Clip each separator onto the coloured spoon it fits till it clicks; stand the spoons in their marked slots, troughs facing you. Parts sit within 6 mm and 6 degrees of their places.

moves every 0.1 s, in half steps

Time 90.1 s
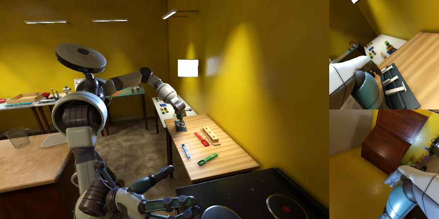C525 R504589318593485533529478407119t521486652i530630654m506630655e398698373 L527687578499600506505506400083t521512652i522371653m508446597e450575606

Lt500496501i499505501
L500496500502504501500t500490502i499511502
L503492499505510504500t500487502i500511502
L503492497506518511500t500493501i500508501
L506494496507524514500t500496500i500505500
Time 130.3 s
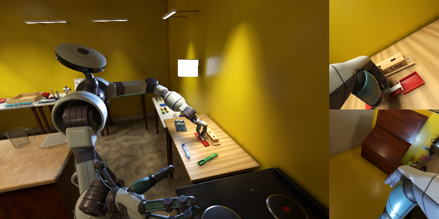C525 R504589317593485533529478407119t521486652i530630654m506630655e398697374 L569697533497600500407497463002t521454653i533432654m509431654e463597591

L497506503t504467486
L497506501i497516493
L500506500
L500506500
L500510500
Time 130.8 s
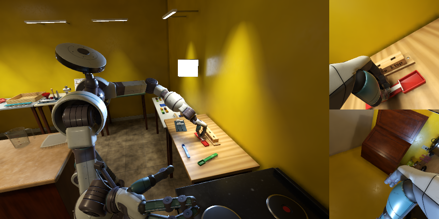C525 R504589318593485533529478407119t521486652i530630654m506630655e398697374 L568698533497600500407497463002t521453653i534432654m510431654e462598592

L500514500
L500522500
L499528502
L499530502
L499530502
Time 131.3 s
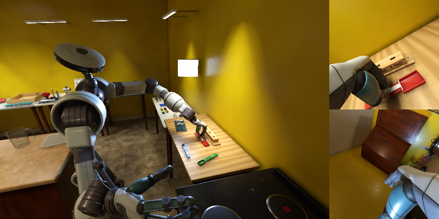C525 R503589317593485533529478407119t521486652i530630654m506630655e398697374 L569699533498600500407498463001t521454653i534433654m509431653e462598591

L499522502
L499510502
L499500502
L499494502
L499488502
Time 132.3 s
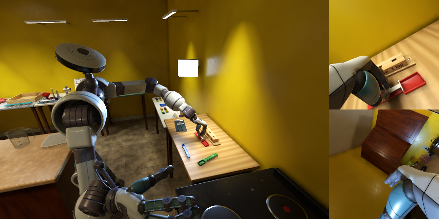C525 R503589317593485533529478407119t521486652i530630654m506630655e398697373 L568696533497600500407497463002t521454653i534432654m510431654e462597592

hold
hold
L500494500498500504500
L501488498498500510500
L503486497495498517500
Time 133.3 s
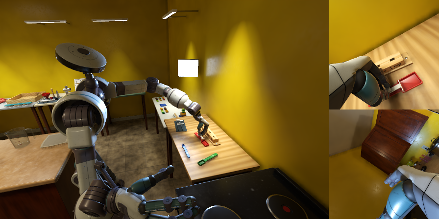C525 R504589317593485533529478407119t521486652i530630654m506630655e398697374 L569693532479598494410478463002t521454653i534433654m510431654e466595588

L500500500
hold
hold
L503506499499500502500
L504510500498498505500
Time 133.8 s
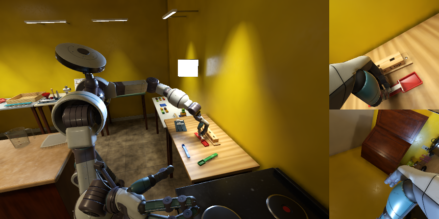C525 R504589317593485533529478407119t521486652i530630654m506630655e398697374 L569694532478597494410478463002t521454653i534432654m510431654e466595588

L505512502
L505510502499500502500
L507510503
L507508503
L505508502501500498500
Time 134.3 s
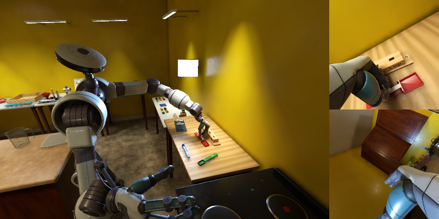C525 R504589318593485533529478407119t521486652i530630654m506630655e398697373 L570696533476597494410476463002t521454653i534432654m510431654e467597586

L503506503502500495500
L497506501504500486500
L491504500506500481500
L486502498508500477500
L486502496508500477500
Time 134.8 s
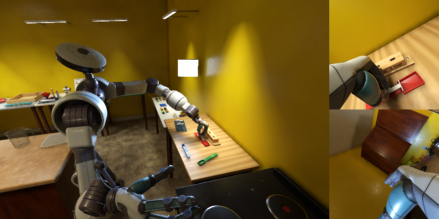C525 R504589318593485533529478407119t521486652i530630654m506630655e398697373 L569697533490600498408490462002t521454653i534432654m510431654e465597589

L493502497505500485500
hold
hold
hold
hold
L497500503499498502500t504470487i496514494m498514493
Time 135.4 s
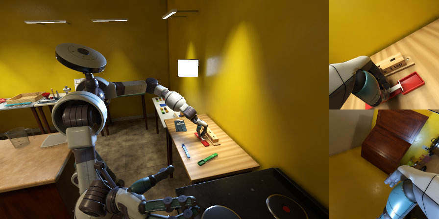C525 R504589318593485533529478407119t521486652i530630654m506630655e398697373 L569697533495600500408495462002t521454653i534433654m510431654e463597591

L494502504t503474489i497512495m498512494
L497504503502498501500t503477491i497511496m499511495
L497506501t502483494i499508497m499508496
L500504500t501494498i499503499m500503499
Lt499500500i500500499m499500500
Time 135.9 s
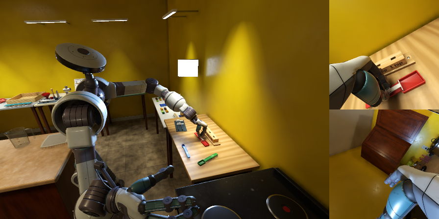C525 R504590317593485533529478407119t521486652i530630654m506630655e398697374 L568698533494600500408495461003t521454653i534432654m509431654e463597591

L500502500t500501500m500499500
Li500499500
Lt500500499m500499499
Lt500502499i500497500m500497499
Lt500503500i500497500m500496500
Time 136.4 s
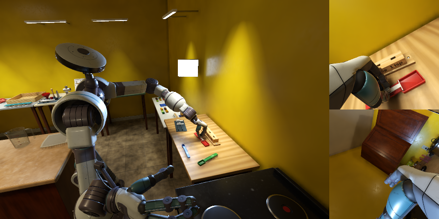C525 R504589318593485533529478407119t521486652i530630654m506630655e398697374 L568698533494600500408495461008t521457653i534429654m509428653e463598591

Lt500503500
Li500498500
Li500498500
L497498501503506488500
L496498500505512478500t501499501i500501501m500500501
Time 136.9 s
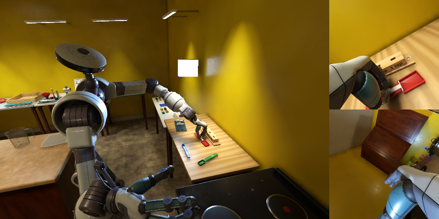C525 R504590317593485533529478407119t521486652i530630654m506630655e398697374 L569698533497600501407497462014t521460653i534426654m509425654e463598591

L493500501504510480500t500496501i500504501m500504501e484500521
Li500505500
L501498498t500494500i500507500m500505500
Lt500494500i500507500m500506500
L501500498t500499499i500501499m500506499
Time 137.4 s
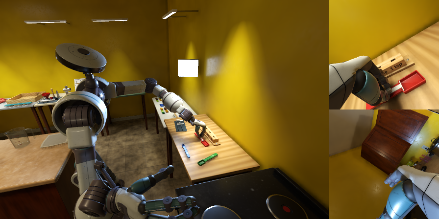C525 R504589317593485533529478407119t521486652i530630654m506630655e398698373 L568698533506600503406506466005t521456654i534432656m509431656e461597594

Lt501493497i499504498m500503498
Lt502485495i498505497m500504497
L500500500500502500500t502480493i498508497m499505496
Lt502482494
Li498509497m499507497
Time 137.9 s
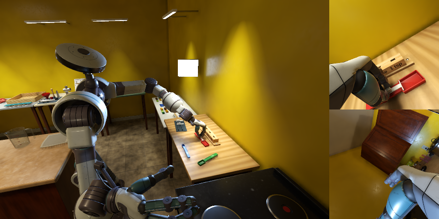C525 R504589318593485533529478407119t521486652i530630654m506630655e398698373 L568698533506600503406506467003t521454653i534432655m509431654e461597594

hold
hold
L500498500t503474490i497514494m499512494
L500496500t505462482i496520491m499518490
L500498500t506461482
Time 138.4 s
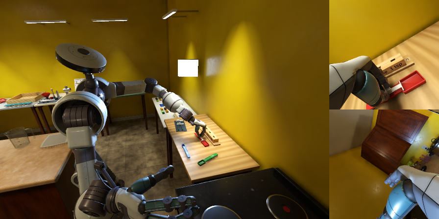C525 R504589318593485533529478407119t521486652i530630654m506630655e398698373 L568698533506600503406506467002t521454653i533432655m511431654e461597594

L499502502
L499506502
L500508500t505461481
L500514500
L500520500
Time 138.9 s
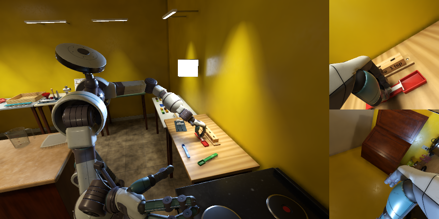C525 R503589318593485533529478407119t521486652i530630654m506630655e398698373 L568698533506600503406506467001t522453653i534432655m513431654e461598594

L500528500
L500534500
L500534500
L499532502
L499520502
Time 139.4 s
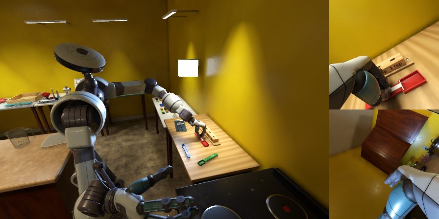C525 R503590317593485533529478407119t521486652i530630654m506630655e398697374 L568699533507600502406507467001t522453653i534432655m513431654e461599594

L499506502
L500498500
L500490500
L500486500
L500482500
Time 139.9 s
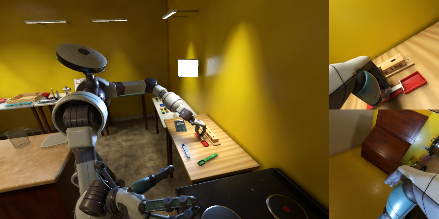C525 R504589318593485533529478407119t521486652i530630654m506630655e398698373 L568697533506600503406506467001t522453653i534432655m513431654e460597595

hold
hold
hold
hold
hold
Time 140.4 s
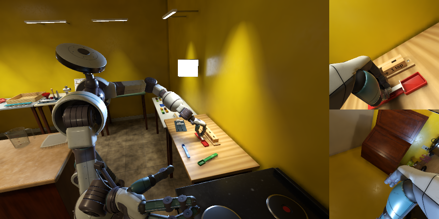C525 R504589318593485533529478407119t521486652i530630654m506630655e398698373 L568696533506600503406506467001t522453653i534432655m513431654e460597595

L500494500498500504500
L501486498496498509500
L505484498492498518500
L504492495491500525500
L506496496492500523500
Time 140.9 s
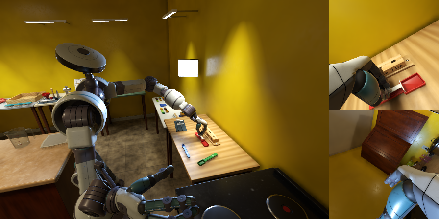C525 R503589318593485533529478407119t521486652i530630654m506630655e398698373 L568693533495600498406495466001t522453653i534432655m513431654e462594593

L504496495494500515500
L503498499496500509500
L500500500498500504500
hold
hold
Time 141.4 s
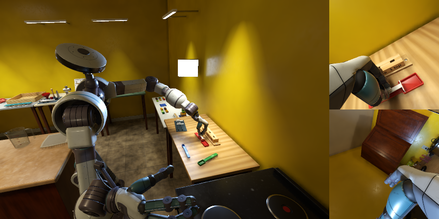C525 R504589318593485533529478407119t521486652i530630654m506630655e398698373 L569693532487599495407487467001t522453653i534432655m513431654e463593591

L502506501499498506500
L504512502498498510500
L505512502498500510500
L507510503498500504500
L507508503
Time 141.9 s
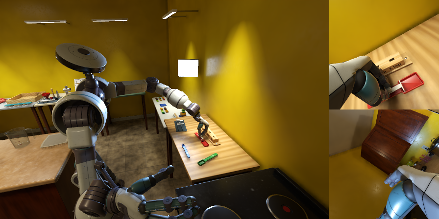C525 R504590317593485533529478407119t521486652i530630654m506630655e398698373 L569695533482598494408481466001t522453653i534432655m513431654e465594589

L507510503
L505508502501500498500
L504508502502500495500
L496508500506500487500
L489506500506500481500
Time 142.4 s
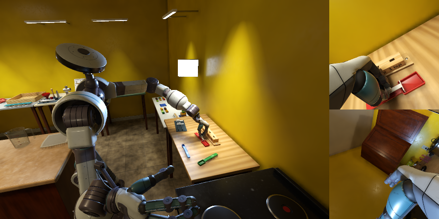C525 R504590317593485533529478407119t521486652i530630654m506630655e398698373 L570697533488599496407487466001t522453653i534432655m512431654e465596589

L487502499506500476500e484496521
L487502499505500478500
L490502498504500486500
L496502500502500495500
hold
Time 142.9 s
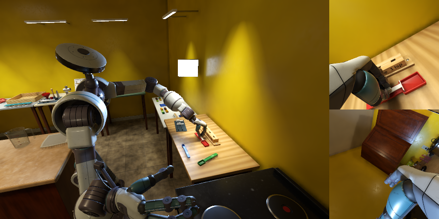C525 R504589318593485533529478407119t521486652i530630654m506630655e398698373 L569697533501600500406501465001t522453653i534432655m512431654e462596593

hold
hold
L498502499t504467486i496517493m495515493
L496504498t503472488i497514494m495512494
L496506498t502475491i498513495m496511495
L499506502t502482494i499510496m499508496
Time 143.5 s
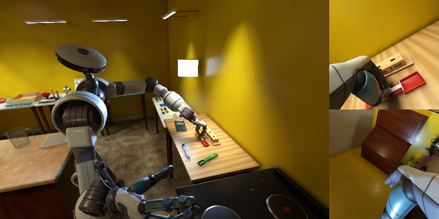C525 R504589318593485533529478407119t521486652i530630654m506630655e398698373 L568698533500600500406500465002t521453653i534432655m509430654e462596593

Lt501494498i499503499m500503499
L500502500t501500500i499499500m501500500
L500500500500498500500i499499500m501500500
Lt500500499i499499500m501499500
L500500500i500499500
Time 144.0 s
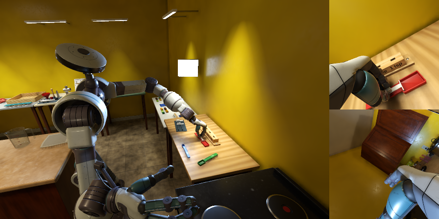C525 R504589318593485533529478407119t521486652i530630654m506630655e398698373 L568698533500600500406500465006t521456653i533430655m510429655e462596593

Lt500502499i500497499m500497499
Lt500504500i500494499m500494499
Lt501504501m499495500
Li501497500m499498500
L500500500500502500500t501500500
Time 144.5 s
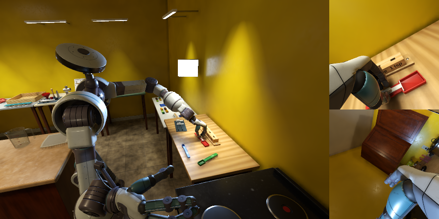C525 R504589318593485533529478407119t521486652i530630654m506630655e398698373 L568698533500600500406500465016t521460653i533424654m509424654e462596593

L499500497502506495500t500499500m500501500
L498500495505510489500
L497500497505508489500
L498498499502504495500
hold
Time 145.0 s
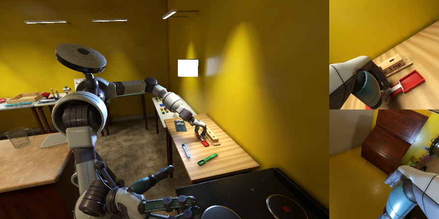C525 R504589318593485533529478407119t521486652i530630654m506630655e398698373 L568698533506600502405507470015t521459653i534424654m509425654e461597594

L501500498t500498500m500501500
Lt500495500i500504500m500505500
Lt500495500
Lt500495500i500504500m500505500
Lt500495500i500504500m500505500
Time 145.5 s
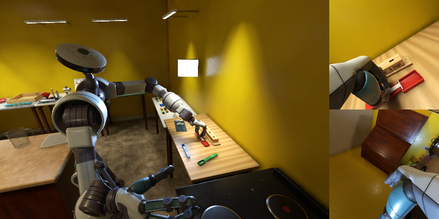C525 R504589318593485533529478407119t521486652i530630654m506630655e398698373 L568698532506600502405507470006t522455654i534428654m509429654e461597594

Lt500500499i500504500m499500500
Lt500495498i499501500m499502499
Lt501488496i499503498m499504497
Lt502482494i498505497m500507496
Li499506497m500508496
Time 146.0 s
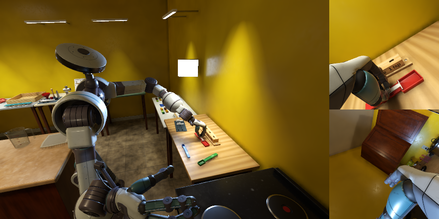C525 R504590318593485533529478407119t521486652i530630654m506630655e398698373 L568698532506600502405507470003t522453653i534429654m509430654e461597594

hold
Lt501485495i499507498
hold
hold
L500498500t502475490i498512496m498512495
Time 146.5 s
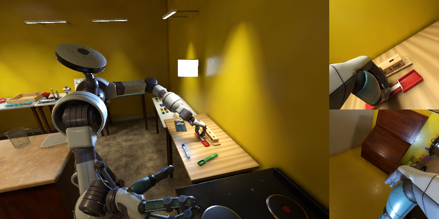C525 R504589318593485533529478407119t521486652i530630654m506630655e398698373 L568698532506600502405507470003t522453653i534429654m510430654e461597594

Lt504464483i497517493m498518491
Lt505463482i496518493
L499504502t505462482
L499506502i496518492
L500508500
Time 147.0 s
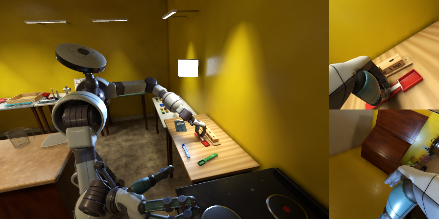C525 R504589317593485533529478407119t521486652i530630654m506630655e398698373 L568698533506600502405507470002t522452653i532429654m511430654e461597594

L502514501
L500524500
L500532500
L500538500
L499540502
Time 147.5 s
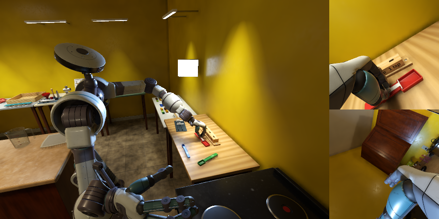C525 R503589317593485533529478407119t521486652i530630654m506630655e398697374 L568699532507600502405508470001t522452653i532430654m511431654e461598594

L499536502
L499520502
L499506502
L502496501
L500490500
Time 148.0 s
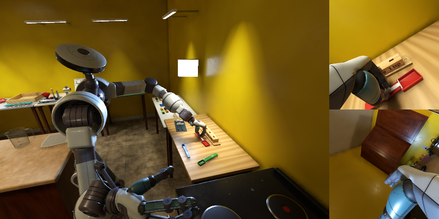C525 R504590317593485533529478407119t521486652i530630654m506630655e398698373 L568699532506600502405507470001t522452653i532430654m511431654e461598594

L500484500
L500482500
hold
hold
L500502500
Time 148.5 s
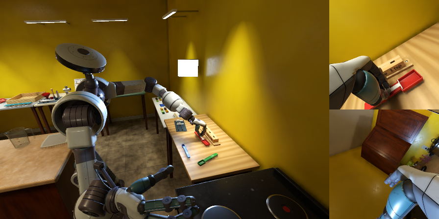C525 R503589317593485533529478407119t521486652i530630654m506630655e398698373 L568696532506600502405507470001t522452653i532430654m511430654e460596595

hold
hold
L499510502t504465483i498516493m496517491
L499518502t503475490i499511496m497512495
L500520500t501491497i500504498m500504498
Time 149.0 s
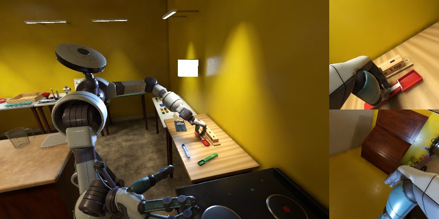C525 R503589317593485533529478407119t521486652i530630654m506630655e398698373 L568697533506600502405507470002t521452653i533429654m508430654e460597595

L501512498t501500500i499500500m502500500
Lt500501500i499500500m501500500
L498504499i499499500m501499500
Lt500500499
Lt500502499i500497499m501497499
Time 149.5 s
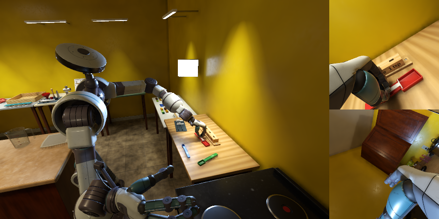C525 R503589317593485533529478407119t521486652i530630654m506630655e398698373 L568699533506600502405507470006t522454653i532427654m511428655e461598594

Lt500507500i501494500m500494499
Lt500508500i501493500m499494499
L500496500t500505501i501496501m498497501
L496482505500496500500i501500501
L489466515500492500500t500499501
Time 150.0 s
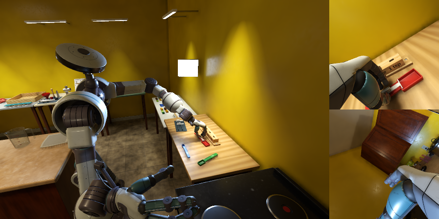C525 R504589317593485533529478407119t521486652i530630654m506630655e398698373 L568698533506600502405507469020t522462653i533421655m510422655e460597595

L476456533500480500500t500499500i500503500
L465456550500470500500i500502500e477470527
L459464558500464500500
L456470564502462501500
L455484563501460503500
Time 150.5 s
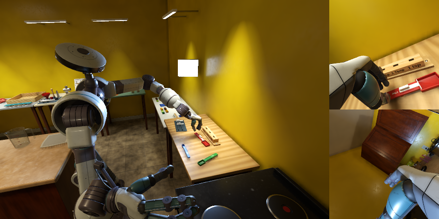C525 R503589318593485533529478407119t521486652i530630654m506630655e398697374 L560687545506600504416507447017t522461653i534423655m510423655e454591602

L456488564501460503500
L457488562499460502500
L454492565500460500500
L455494563502460501500
L454498565501460503500
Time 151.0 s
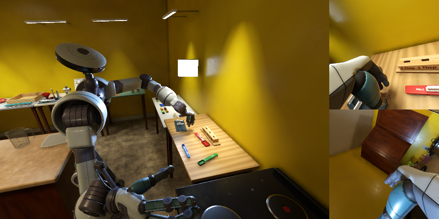C525 R504589318593485533529478407119t521486652i530630654m506630655e398697374 L548685561505600505439507421017t522461653i534424655m510423655e447591608

L456500564501460503500
L456502564501460503500
L455502561502460501500
L456502564502460501500
L456506564499460502500e480502515
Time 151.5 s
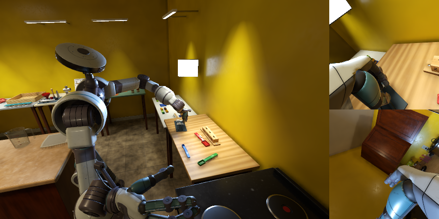C525 R504589318593485533529478407119t521486652i530630654m506630655e398697374 L537684577503600507469507405017t522461653i534424655m510423655e441592613

L456508564499460502500
L457512562502462501500
L461516557502464501500
L472520544502472501500
L481520529499482502500
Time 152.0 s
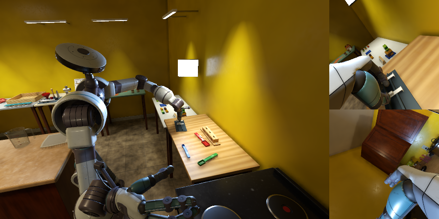C525 R504589318593485533529478407119t521486652i530630654m506630655e398697373 L527688592500600507500507400017t522461653i534424655m510423655e436594617

L490512513
L498504505502496501500
L500500500
hold
hold
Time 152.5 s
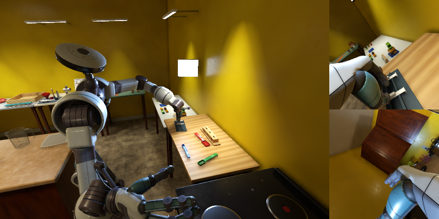C525 R504590317593485533529478407119t521486652i530630654m506630655e398697373 L526689593500600507505507400017t522461653i534424655m510423655e436595617

L501514498
L499528497498502499500
L499536497
L500532500t500498500i500502500m500502500
L500522500t500495500i500506500m500506500
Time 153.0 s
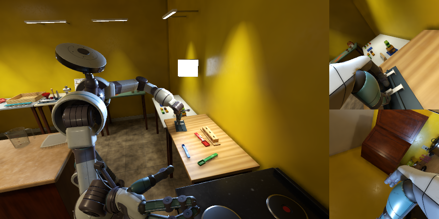C525 R504589318593485533529478407119t521486652i530630654m506630655e398697373 L526695593500600507504507400017t522460653i534424655m510423655e436598616

L500514500
Lt500495500i500506500m500506500
Lt500495500i500506500m500506500
Lt499500500i500504500m500506500
Lt500496499i499503499m499502499
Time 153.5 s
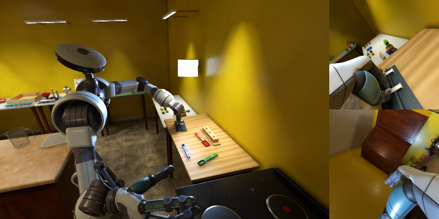C525 R504589317593485533529478407119t521486652i530630654m506630655e398697374 L526697593500600507504507400005t522456654i534431656m510431656e436599616

Lt501489496i499504497m499504497
Lt502482494i498506497m499505496
Li499507497m499507496
L500494496500496500500t502484494i498509497
L500480485498490499500
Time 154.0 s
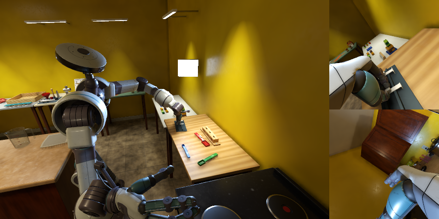C525 R504589318593485533529478407119t521486652i530630654m506630655e398697373 L526697593500600506505506400003t522454653i534431655m509431654e436599616

L502472466497482497500t501484495
L503470444498474495500
L503478429495466496500
L504482423495462496500e547504464
L504488423495460496500e553486460
